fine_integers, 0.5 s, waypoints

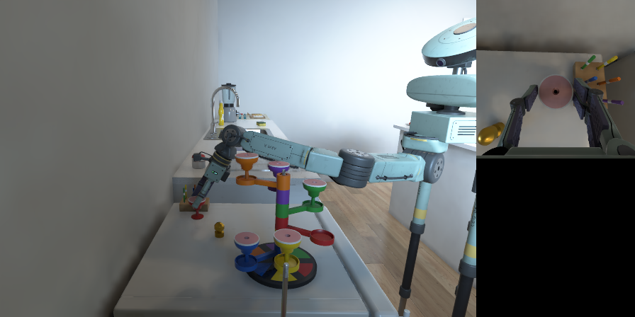R 989 49 917, 50 0 -87, 0 -100 0, 63. Base. Camera 867 972 1292, -1 -97 -25, -100 1 0
98871,4902,91660,30325,38,8135,6304,0,0,0

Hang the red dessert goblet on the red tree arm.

98864,4902,91669,30331,36,8121,4813,14,21,0
